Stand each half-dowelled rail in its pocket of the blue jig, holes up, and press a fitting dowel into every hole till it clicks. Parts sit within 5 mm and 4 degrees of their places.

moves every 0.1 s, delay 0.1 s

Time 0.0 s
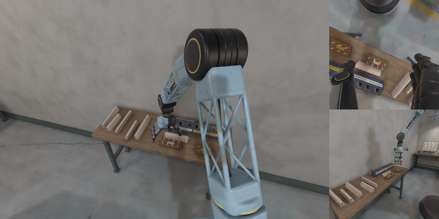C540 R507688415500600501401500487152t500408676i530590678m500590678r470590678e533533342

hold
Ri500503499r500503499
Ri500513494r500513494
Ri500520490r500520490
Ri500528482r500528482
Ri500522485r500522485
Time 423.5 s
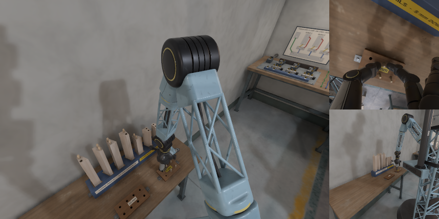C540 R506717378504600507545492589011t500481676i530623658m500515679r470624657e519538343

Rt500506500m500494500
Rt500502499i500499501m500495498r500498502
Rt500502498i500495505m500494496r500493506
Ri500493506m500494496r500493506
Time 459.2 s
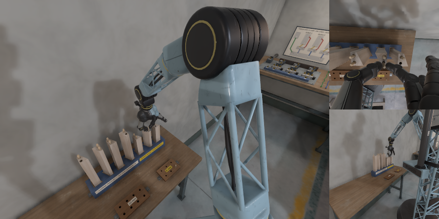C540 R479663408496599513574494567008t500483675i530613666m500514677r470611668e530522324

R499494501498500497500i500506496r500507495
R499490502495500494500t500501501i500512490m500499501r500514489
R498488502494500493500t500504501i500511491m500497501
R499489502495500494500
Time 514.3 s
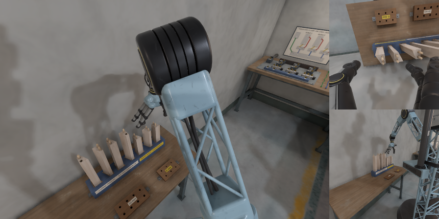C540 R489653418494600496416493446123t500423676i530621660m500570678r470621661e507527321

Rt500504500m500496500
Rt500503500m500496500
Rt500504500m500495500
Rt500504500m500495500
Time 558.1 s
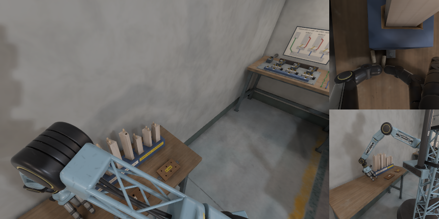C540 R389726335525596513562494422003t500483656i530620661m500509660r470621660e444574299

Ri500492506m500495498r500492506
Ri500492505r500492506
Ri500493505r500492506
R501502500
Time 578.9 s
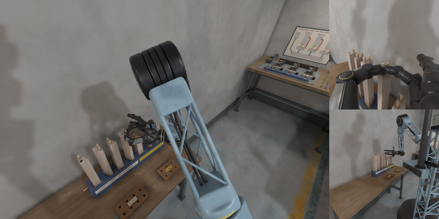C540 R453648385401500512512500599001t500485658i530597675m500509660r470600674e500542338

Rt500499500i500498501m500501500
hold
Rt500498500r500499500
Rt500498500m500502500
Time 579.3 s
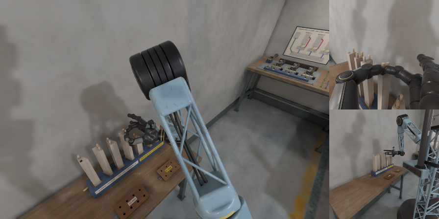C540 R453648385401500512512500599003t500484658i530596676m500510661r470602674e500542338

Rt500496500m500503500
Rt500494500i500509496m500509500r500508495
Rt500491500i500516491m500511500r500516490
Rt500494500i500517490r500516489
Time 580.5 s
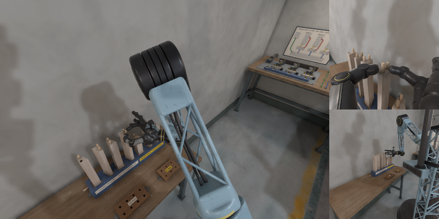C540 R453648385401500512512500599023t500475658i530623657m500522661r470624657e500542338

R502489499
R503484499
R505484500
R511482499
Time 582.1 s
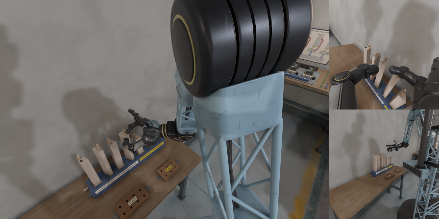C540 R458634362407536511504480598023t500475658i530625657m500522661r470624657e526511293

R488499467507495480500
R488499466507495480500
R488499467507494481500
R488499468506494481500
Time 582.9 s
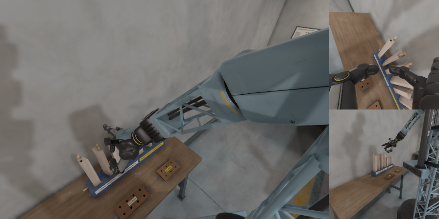C540 R448634337434574508475468592023t500475658i530625657m500522661r470624657e554506269

R491500477503494487500e499500491
R490500478502494487500e495500491
R490501475502494485500e491500492
R489501473502492484500e489500495
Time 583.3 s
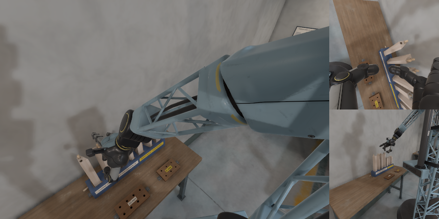C540 R445634327448585506462470588023t500475658i530625657m500522661r470624657e552506266

R489501475503492485500m500499499e487499498
R488504481504490488500t500501500
R486508488505487491500m500499500
R482517495507481492500
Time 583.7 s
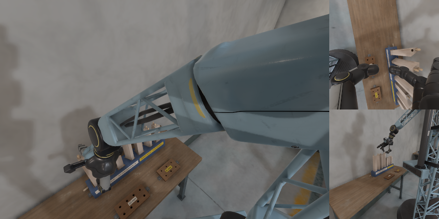C540 R441636320461592505448473581023t500476658i530625657m500521660r470624657e548506266

R476522498510474493500t500501500
R472527499511469492500
R471527499511468492500
R470528500510467492500
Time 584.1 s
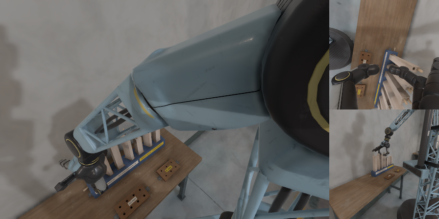C540 R429646319472596506416472547021t500476658i530625657m500521660r470624657e531508277

R470528499510467492500
R470528499509466492500
R471528499509466492500
R471528499508466492500
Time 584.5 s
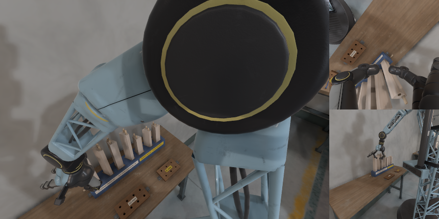C540 R417658318481598507402481498021t500477658i530625657m500521660r470624657e513514288

R470528499507466492500
R471528500506467492500
R471528501505466492500
R472528502504466491500
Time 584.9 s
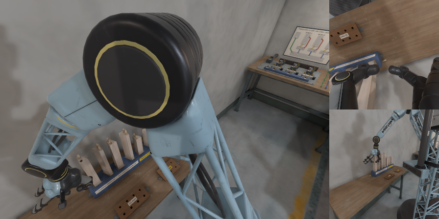C540 R405670318489599508413495451021t500477658i530625657m500521660r470624657e496523297

R473528503504466491500
R474529504503466491500
R475528504502466491500
R476529507501466491500
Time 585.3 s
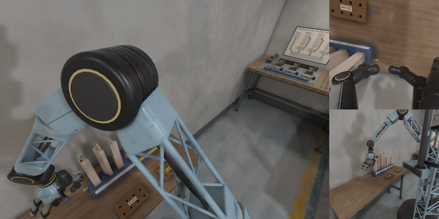C540 R395681320499600509447508416021t500477658i530625657m500521660r470624657e480536307

R478529509500466491500e470534520
R480529511499466491500
R481529513498466491500
R483530516498466491500
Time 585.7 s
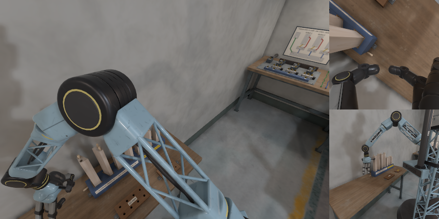C540 R386693324508599510494511401021t500477658i530625657m500521660r470624657e469551316

R486530518497466491500
R491529521496467491500
R496527525495470491500
R504524526495476492500
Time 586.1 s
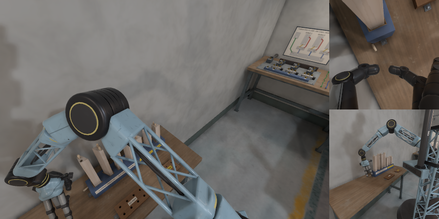C540 R382704331516598511536504407021t500477658i530625657m500521660r470624657e463563324

R511519525496482494500
R517515524497488496500
R518512520498493497500
R511512511
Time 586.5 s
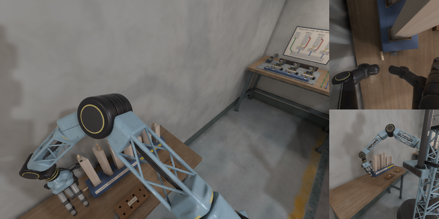C540 R388712342523597509558494419021t500477658i530625657m500521660r470624657e462573334

R504512503
R500510499500500500500
R500506499
R500502500
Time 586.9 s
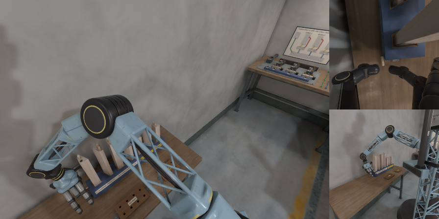C540 R389716343523597509558494419021t500477658i530625657m500521660r470624657e462576335

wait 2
R500501500
R500506500
R500511500
R500515500
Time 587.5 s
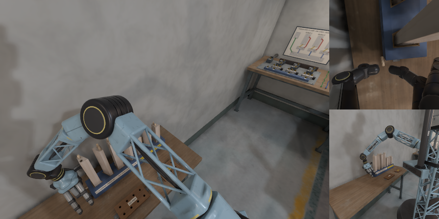C540 R389718343523597509558494419021t500477658i530625657m500521660r470624657e461577335

R500516499
R500515499
R499512499
R499509499
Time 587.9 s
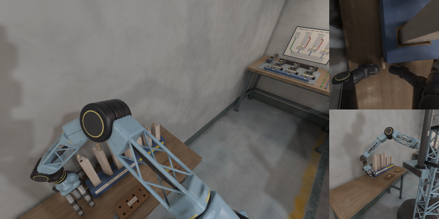C540 R389724343523597509558494419021t500477658i530625657m500521660r470624657e459581335

R499507499
R500504499
hold
hold
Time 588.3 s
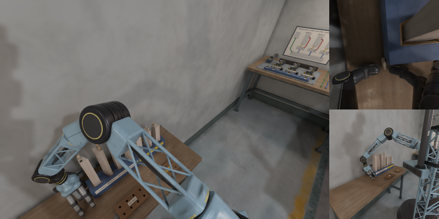C540 R388726343522597510558495419020t500478657i530625657m500521660r470624657e458582335

Rt500501502m500496500
Rt500503502m500495500
Rt500503501m500495500
Rt500503501m500495500
Rt500503501m500495500
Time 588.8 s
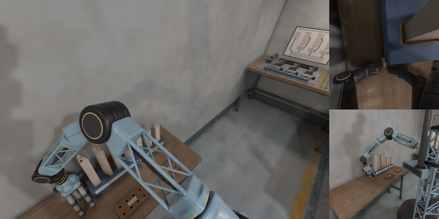C540 R388726343522597510558495419013t500480657i530625657m500516660r470624657e458582335

Rm500495500
Rt500503501m500495500
Rt500503501m500495500
Rt500503501m500495500
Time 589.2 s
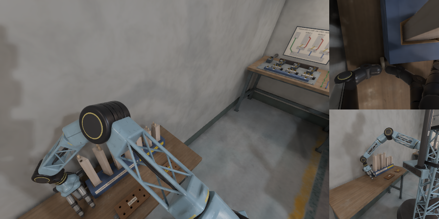C540 R388726343522597510558495419005t500483657i530625657m500511660r470624657e458582335

Rt500499500m500499499
Rt500501499i500497502m500496497r500496504
Ri500493506r500493506
Rt500502500i500493506m500495498
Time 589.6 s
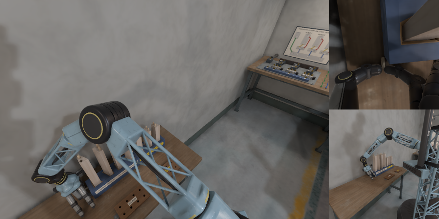C540 R388726343522597509558494419003t500483657i530624657m500510660r470624657e458582335

Ri500492506r500492506
Ri500492506r500492506
R501503499500500500500i500492506r500492506
Ri500492505r500492506
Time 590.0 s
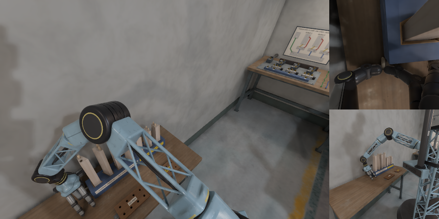C540 R388726343523597509558494419003t500483657i530614666m500509660r470617663e458582335

Ri500492505
R501502500
R501501500i500494503r500492506
R498500498
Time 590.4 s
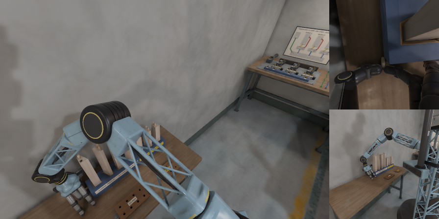C540 R388725343523597508558493419003t500483657i530606671m500509660r470616664e459582336

R495500494t500504499i500495502r500492505
R491501491
R490501490
R490501489m500495498r500492505
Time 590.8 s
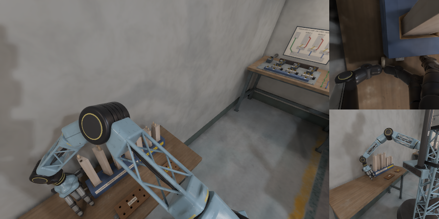C540 R386725340523597508558493419002t500483658i530600673m500509660r470613666e457584334

R491501488
R493502486
R495502482r500492505
R496502479
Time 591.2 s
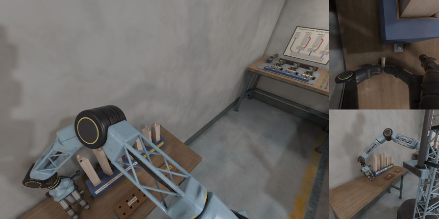C540 R382725335523597508558493419002t500483658i530600673m500509661r470611667e454584331

R498502478
R499503478r500492505
R500503477
R500502477
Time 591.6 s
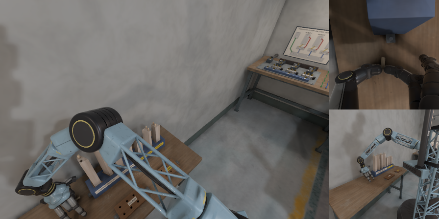C540 R381725328523597507558492419002t500483658i530600673m500509661r470609668e453584329

R500502478
R500503480
R500503482
R501503486
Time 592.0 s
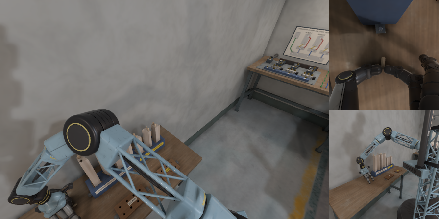C540 R381725319523597507558492419002t500483658i530600673m500509661r470608669e451583325

R501503491
hold
hold
hold
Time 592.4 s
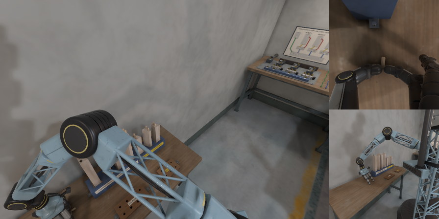C540 R381725316523597507558492419002t500483658i530600673m500509661r470608669e451582324

Rt500502499m500498499r500497502
Rt500501500m500499500r500501500
Rt500499500m500501500r500499500
Rr500499501
Rt500498500m500502500r500499501
Rt500498500m500502500r500497502
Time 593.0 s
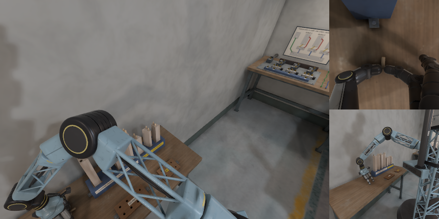C540 R381725316523597507558492419004t500483658i530600673m500510661r470611667e450582323

Rt500495500i500502499m500506500r500498501
Rt500492500i500512493m500511500r500501499
Rt500494500i500515491r500505496
Rt500495501i500515491r500507494
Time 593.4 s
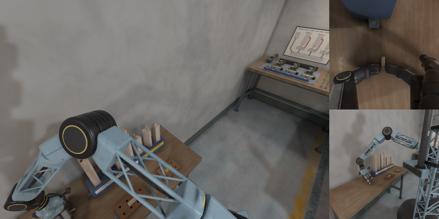C540 R381725316523597508558493419012t500479658i530602672m500515661r470613666e450582323

Rt500497501i500512492r500509493
Rt500497501i500510493m500501499r500511491
Rt500497501i500507494r500506495
Ri500505496
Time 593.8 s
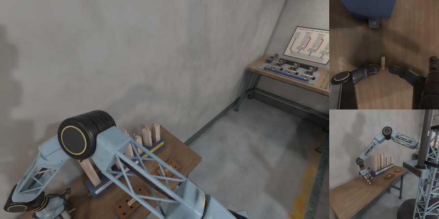C540 R381725316523597509558494419022t500476657i530620661m500521661r470623658e450582322

Rr500499501
hold
R500500500
R500498500t500498502
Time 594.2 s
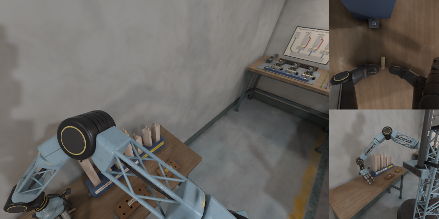C540 R381725316522597509558494419023t500475657i530625657m500521660r470625657e450581322

R500494500
R502490501499500501500t500500501
R504487502498500504500t500502499
R507486506496500507500t500503499
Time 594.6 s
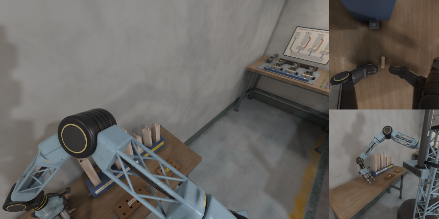C540 R381723316521597509558494419024t500474659i530625657m500521660r470625657e451580322

R510484509493501511500
R511485510492501512500
R510487509492501511500
R506492505494500507500t500501500
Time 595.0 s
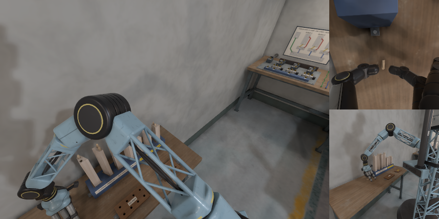C540 R385716319505600499558496419022t500476658i530625657m500521660r470625657e464569332

R503498503497500503500
R500501500
R499501499
hold
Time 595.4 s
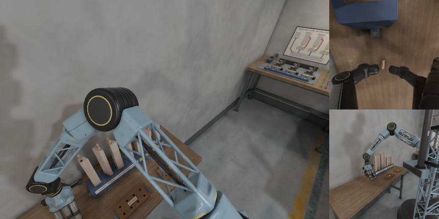C540 R386716320503600497558496419022t500476658i530625657m500521660r470625657e467568335

hold
hold
R501506501
R501512501500499501500
R501517501
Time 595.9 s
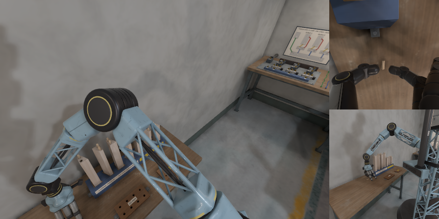C540 R386718320503600497558496419022t500476658i530625657m500521660r470625657e466569335

R501517500
R500515500
R499512500
R499508499
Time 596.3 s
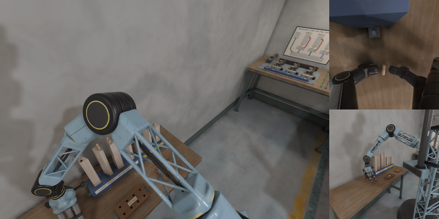C540 R385725320502600497559496419022t500476658i530625657m500521660r470625657e464574335

R499506498
R499503498
hold
hold
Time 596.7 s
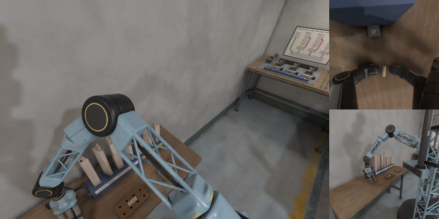C540 R385726320502600497559496419021t500477657i530625657m500521660r470625657e463574335

Rt500502501m500497500
Rt500504501m500495500
hold
Rm500495500
Rt500503500m500495500
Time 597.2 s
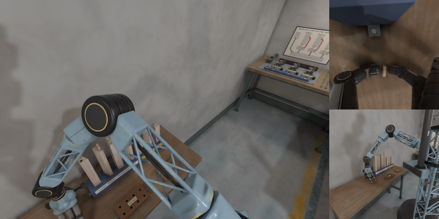C540 R385726320502600497559497419013t500480657i530625657m500517660r470625657e463574335

Rm500495500
Rt500503500m500495500
Rt500503501m500495500
Rt500503501m500495500
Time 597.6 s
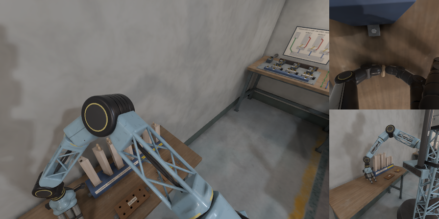C540 R385726320502600497559496419005t500483657i530625657m500511660r470625657e463574335

Rt500499500m500499499
Rt500501499i500497502m500497497r500498502
Ri500493506m500496497r500493506
Rt500503499i500493506m500495498r500491508
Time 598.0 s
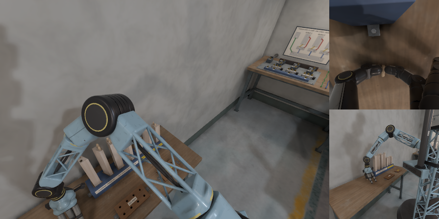C540 R385726320502600497559496419004t500483657i530623659m500510659r470624658e463574335

Ri500492506r500491507
Ri500492506r500493505
Ri500492506r500495503
Ri500492505
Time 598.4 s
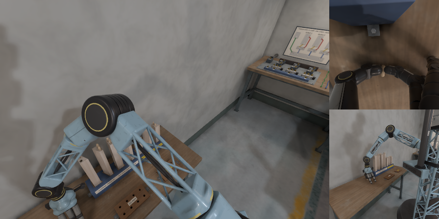C540 R385726319502600497559496419003t500483657i530614666m500510659r470613667e463575335

R500500500i500492505r500499501
R500497500
R499494501t500503499i500493504
R500491501
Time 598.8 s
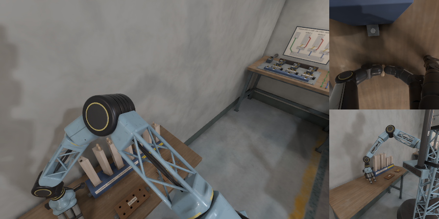C540 R385725319502600496559495419002t500484657i530607670m500509660r470611669e463574336

R500488500i500495503m500496498
R500486500i500496502
R500485500
R501485500
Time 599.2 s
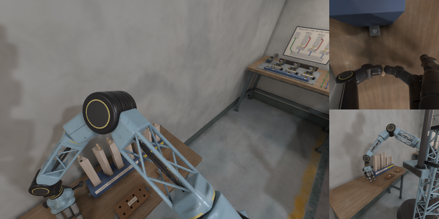C540 R385719319502600497559496419002t500484657i530601673m500509660r470611668e465570335

R501488500
R500492500
hold
R500498500
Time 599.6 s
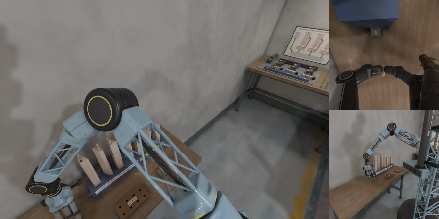C540 R385716319502600497559496419002t500484657i530600674m500509660r470611668e467568335

R500499500
hold
hold
R502493498504497501500
R504484497508494502500
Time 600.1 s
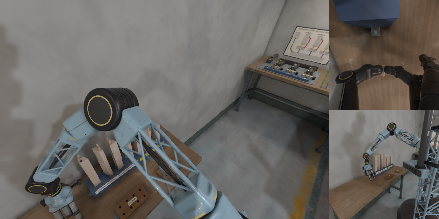C540 R385716319502600497559496420002t500484657i530600674m500509660r470611668e467567333

R507471493515489503500e503464466
R510462492521485503500e505455451
R511455490525482502500e506451439
R512453489526482501500e507455435
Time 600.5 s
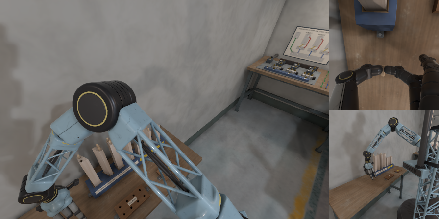C540 R387706318498599515570512429002t500484657i530600674m500509660r470611668e468555322

R512454490526483499500e507462438
R512454491527484498500
R511454490528484496500
R511455490528485495500
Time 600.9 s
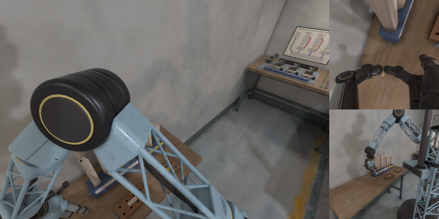C540 R392687315490588547584533457002t500484657i530600674m500509660r470611668e472539298

R511457491528487494500
R511459494527488493500
R512463502525490493500
R514468513524492493500
